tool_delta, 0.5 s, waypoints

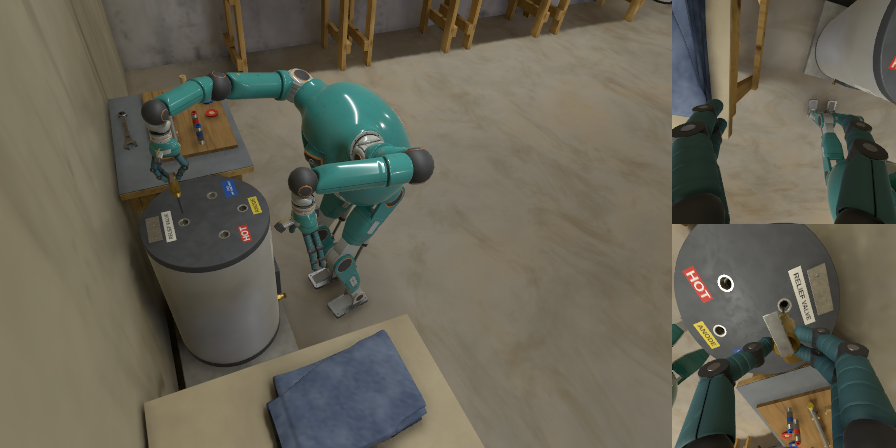R -493 988 1129, -1 100 0, -100 -1 -7, 20, tips 0 -19 144, 12 19 146, -12 18 146. L -55 972 832, 0 100 0, -52 0 85, 126, tips 0 75 145, 12 -74 147, -12 -74 147. Base. Camera 2001, 2 73 69, 100 -3 0

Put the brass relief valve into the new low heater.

R503502576499500501485t500527487i500475489m500476490 L500500500 B500500500
